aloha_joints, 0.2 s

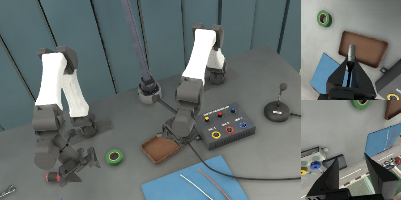R joints -23 -6 112 57 64 -16, 337 -349 125, 42 29 -86, -3 95 31, 75. L joints 44 29 80 61 70 60, 295 -58 91, -11 -36 -93, -26 91 -32, 17. Camera 994 -296 1035, -67 20 -71, 40 91 -12
[0.768, 0.507, 1.395, 1.058, 1.225, 1.046, 0.23, -0.401, -0.105, 1.948, 0.994, 1.123, -0.287, 1.00]

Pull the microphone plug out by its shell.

[0.768, 0.584, 1.349, 1.124, 1.172, 1.131, 0.09, -0.401, -0.105, 1.948, 0.994, 1.123, -0.287, 1.00]
